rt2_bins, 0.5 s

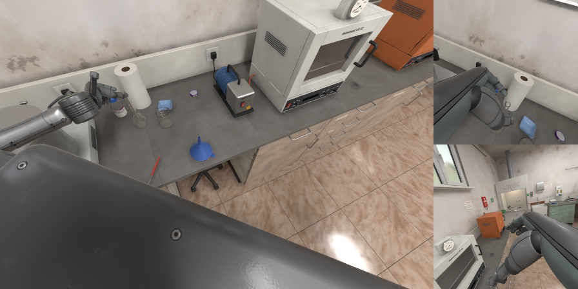R 612 -431 603, 72 33 -61, 59 -76 29, 114, tips 18 -13 147, 25 124 148, 5 125 149, -15 125 145, -33 123 122. L 508 613 254, 76 -11 -64, -16 -99 -1, 28, tips 17 -23 148, 18 -87 149, 7 -52 88, -12 -47 78, -25 -46 71. Camera 118 25 752, 50 19 -85, 36 -93 0

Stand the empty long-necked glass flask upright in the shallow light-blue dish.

0 128 128 128 128 128 128 0 128 128 128 128 128 128 128 128 128 128 128 128 128 128 128 99 141 103 126 127 148 193 128 128 128 128 128 128 128 128 128 128 128 128 128 128 128
